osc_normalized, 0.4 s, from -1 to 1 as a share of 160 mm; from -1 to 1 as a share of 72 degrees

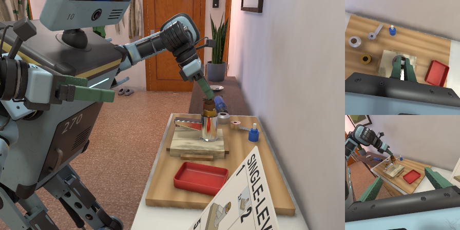R 329 -263 325, 56 78 -29, 81 -58 1, 110. L 491 141 209, 53 9 -84, 16 -99 0, 9. Base. Camera 621 -723 470, -26 90 -36, 96 28 -1

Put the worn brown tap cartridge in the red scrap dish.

[0.000, 0.000, 0.000, 0.000, 0.000, 0.000, -1.00, 0.030, -0.320, 0.092, -0.004, 0.003, -0.120, 0.99, 0.000, 0.000, 0.000]
